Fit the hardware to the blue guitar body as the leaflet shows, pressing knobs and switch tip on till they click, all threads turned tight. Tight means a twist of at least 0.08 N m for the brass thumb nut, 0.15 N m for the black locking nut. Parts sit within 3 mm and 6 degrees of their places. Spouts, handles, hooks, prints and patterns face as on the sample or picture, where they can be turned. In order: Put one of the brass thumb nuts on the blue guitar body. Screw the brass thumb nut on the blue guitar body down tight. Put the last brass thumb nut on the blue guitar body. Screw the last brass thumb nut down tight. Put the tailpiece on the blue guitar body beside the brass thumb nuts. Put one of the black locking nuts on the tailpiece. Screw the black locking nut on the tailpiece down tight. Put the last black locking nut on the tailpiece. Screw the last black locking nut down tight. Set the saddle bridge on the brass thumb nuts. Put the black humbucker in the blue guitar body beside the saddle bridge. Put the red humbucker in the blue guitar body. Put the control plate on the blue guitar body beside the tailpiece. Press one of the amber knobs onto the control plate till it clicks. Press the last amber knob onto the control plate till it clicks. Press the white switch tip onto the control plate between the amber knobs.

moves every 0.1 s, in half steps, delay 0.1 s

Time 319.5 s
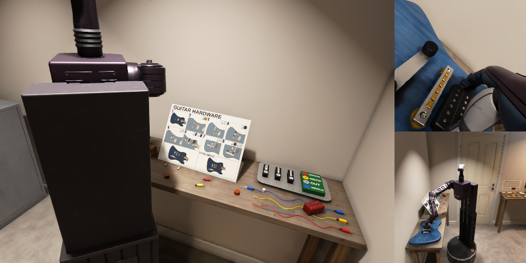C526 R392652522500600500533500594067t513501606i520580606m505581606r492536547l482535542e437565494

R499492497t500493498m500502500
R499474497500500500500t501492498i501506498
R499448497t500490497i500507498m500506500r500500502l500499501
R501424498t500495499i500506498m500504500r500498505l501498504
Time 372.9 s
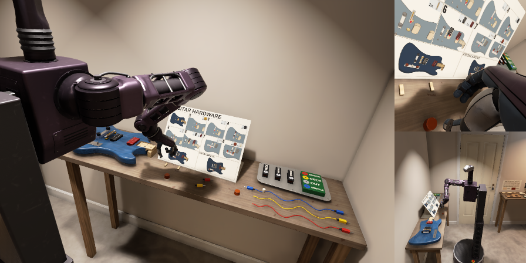C526 R470637458499600500593500536033t513516604i520562605m505562605r491533556l482533550e492548427

hold
hold
R497522497 B500500499
R498546495499502497500
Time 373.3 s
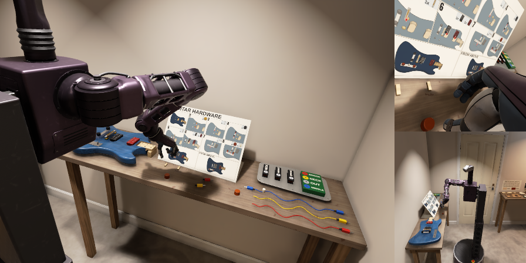C526 R470639458500600500593500536033t513516604i520562605m505562605r491533556l482533550e492549427

R497564492499504497500
R496566494e485552505
R497564497e486546503
R498554499e491546496
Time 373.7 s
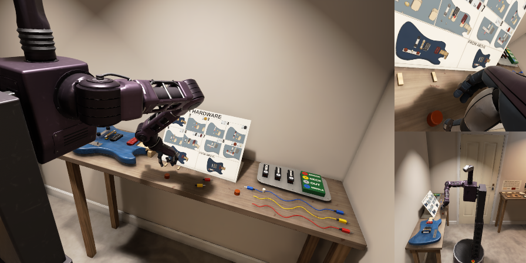C526 R470651457500600500594500534033t513516604i520562605m505562605r491533556l482533550e489560427

R498534499e499534493
hold
hold
hold
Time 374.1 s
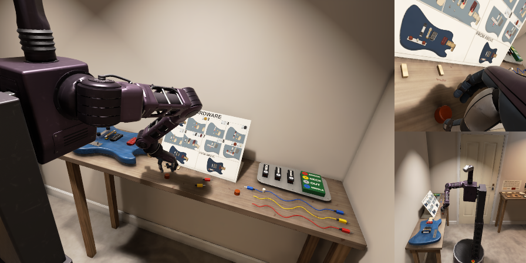C526 R470656457500600500594500534033t513516604i520562605m505562605r491533556l482533550e489564427

hold
R496516500
R496532500501500503500
R496540500e497542488
R498530499e503538484
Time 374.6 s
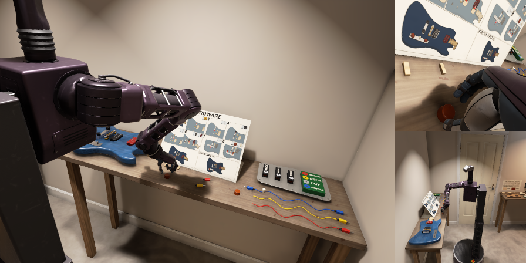C526 R470660457499600500594501534033t513516604i520562605m505562605r491533556l482533550e488568426

R499518497
hold
hold
Rt500505500i500495500m500495500
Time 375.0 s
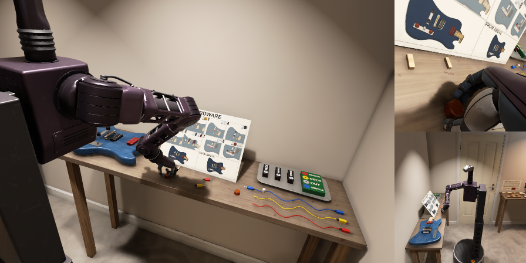C526 R470663457499600500594501534033t513516604i520562605m505562605r491533556l482533550e488571424

hold
Rt500505500i500495500m500495500
Rt500504500i500495500m500495500
Rt500504500i500495500m500495500
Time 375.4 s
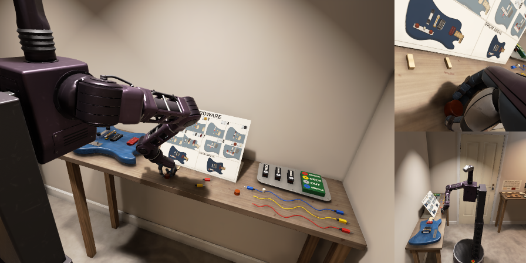C526 R470663457499600500594501534023t513521604i520557605m505557605r491533556l482533550e488571424

Rt500504500i500494500m500495500
Rt500501500i500499500m500499500
Rt500506498i499498499m500498499r501500499l500500499
Rt501511497i499496498m500496498r501500497l500500498
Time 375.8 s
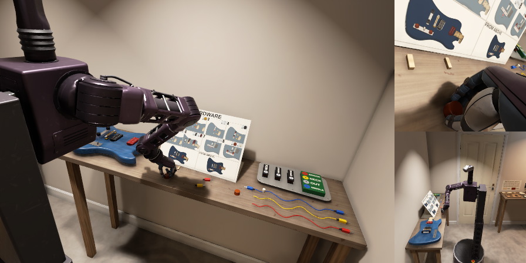C526 R470663457499600500594501534020t513522605i520554606m505554606r491533556l482533550e488571424

Rt501511497i499495498l501500498
Rt501511497i499494498m500494498l501500498
Rr500500498l501500498
Rr500500498
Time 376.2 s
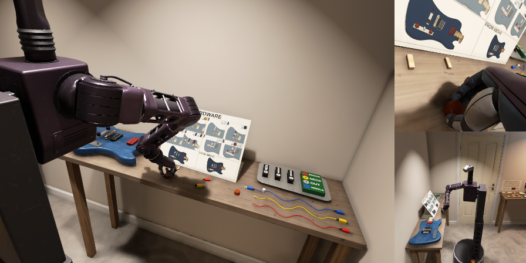C526 R470663457499600500594501534017t513524604i520553605m506553605r492533552l483533547e488571424

Rm499495498r500500498l500500498
hold
Ri500495499r500500498l500500498
R497490501
R497474501
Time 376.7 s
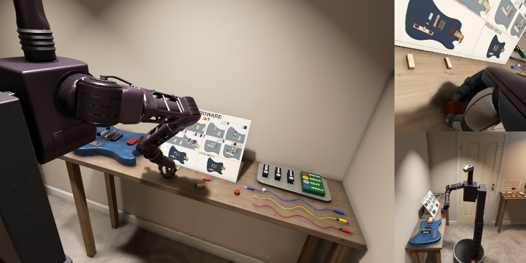C526 R470663457499600500594501534017t513524604i520553605m505553605r492533550l482533545e488571424

R498450499t500510497r499501498l500501499
R498430499e518446503
R499410502e512422512
R497398507e506404516
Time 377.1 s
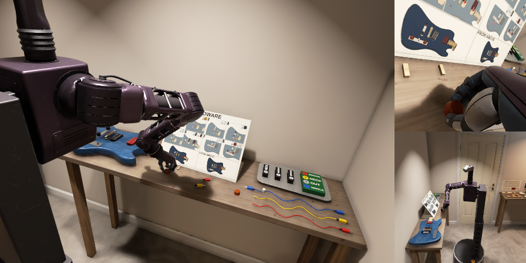C526 R470655457499600500594501534017t513524604i520553605m505553605r492534548l482534544e491566424

R496410531r500501499l500501499e495416517
R493442569498498499500e477452523
R493474593e464484528
R493492593500498500500
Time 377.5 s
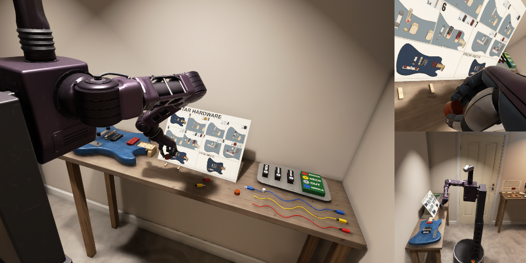C526 R470638463499600500594500534017t513524604i520553605m505553605r492535547l482535543e490550428

R493498567
R495498533
Rr500501500
hold
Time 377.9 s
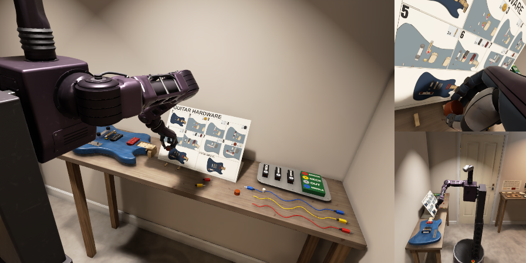C526 R469637477499600500594501535017t513524604i520553605m505553605r492535547l482535543e485551432

hold
B500500501
R498500499 B501501506
B502502515
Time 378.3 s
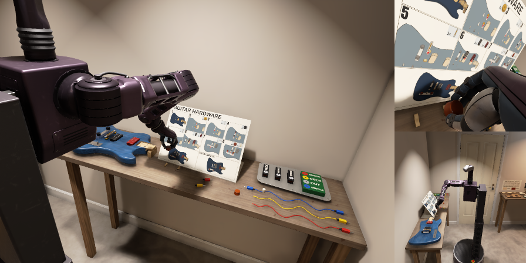C526 R469637477499600500594501535017t513524604i520553605m505553605r492536547l482535543e485551432

B503503527
B504504538
B505506549
B506507558
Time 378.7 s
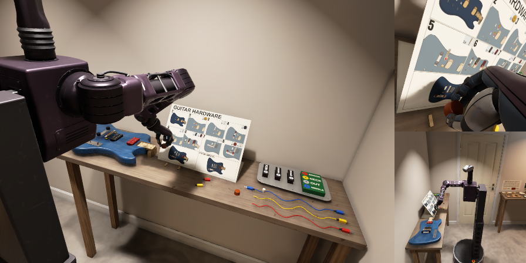C526 R459637484499600500590501543017t513524604i520553605m505553605r492536547l482535543e477551443

B507508565
B508508571
B509509578
B509510582
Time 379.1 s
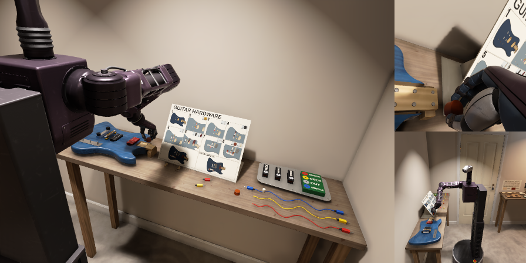C526 R435637498499600500580501560017t513524604i520553605m505553605r492536547l482535543e460551462

B509510583
B508510583
B508510582
B509510580
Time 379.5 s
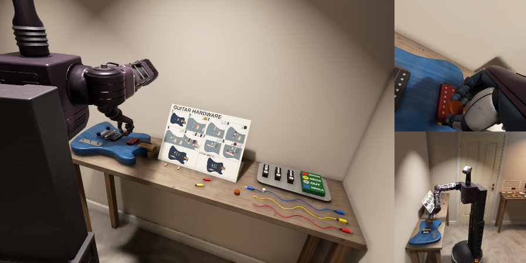C526 R402637509499600500564501577017t513524604i520553605m505553605r492536547l482535543e435551479

B509509576
B508508570
B506507563
B505506554
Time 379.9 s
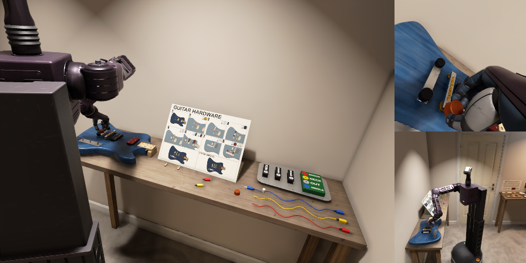C526 R371637511499600500546501589017t513524604i520553605m505553605r492536547l482535543e410551488

B505505544
B504504533
B503503523
B501501512
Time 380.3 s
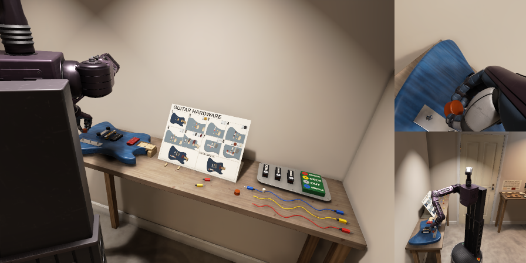C526 R355637509500600500536500593017t513524604i520553605m505553605r492536547l482535543e399551491

hold
hold
hold
Rt499510498i498494498
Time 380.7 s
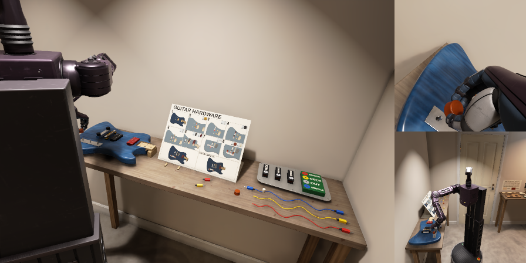C526 R352637509499600500534501594017t513524604i520553605m505553605r492536547l482535543e397551491

hold
hold
hold
R502516494
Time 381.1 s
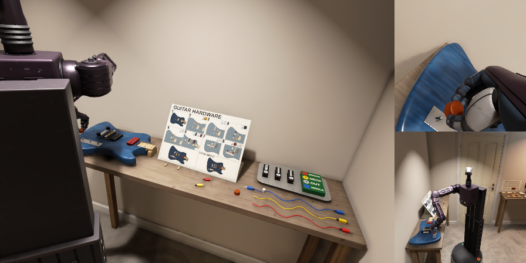C526 R352637509499600500534501594017t512523604i519552605m505553605r492536547l482535543e397551491

R503530493
R502536494501500498500
R500530496t502511497i500495499
R499522497
